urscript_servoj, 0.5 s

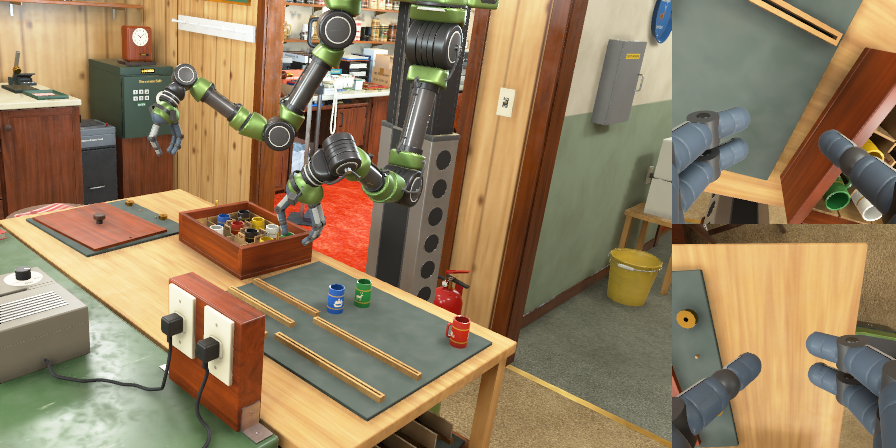R joints 30 19 104 27 -93 143, 555 -434 168, 0 0 -100, -96 -27 0, 30, tips 0 -24 146, 12 23 147, -12 23 147. L joints 22 9 110 50 -105 119, 512 286 135, 4 -13 -99, 50 -86 14, 46, tips 0 32 145, 12 -30 147, -12 -31 147. Torso joints 693. Base. Camera 1301 1477 675, -57 -75 -34, -81 58 9
servoj([0.5202, 0.3362, 1.8220, 0.4779, -1.6167, 2.5026]) # right
rq_move(195) # right
set_thumb([0.000, -0.024, 0.146]) # right
set_index([0.012, 0.023, 0.147]) # right
set_middle([-0.012, 0.023, 0.147]) # right
servoj([0.3840, 0.1650, 1.9211, 0.8676, -1.8308, 2.0735]) # left
rq_move(163) # left
set_thumb([0.000, 0.032, 0.145]) # left
set_index([0.012, -0.030, 0.147]) # left
set_middle([-0.012, -0.031, 0.147]) # left
set_torso([0.693])
set_base([0.000, 0.000, 0.0000])

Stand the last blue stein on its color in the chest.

servoj([0.5913, 0.2513, 1.8336, 0.7259, -1.8025, 2.1019]) # left
rq_move(162) # left
set_index([0.012, -0.031, 0.146]) # left
set_base([0.000, 0.000, -0.0001])
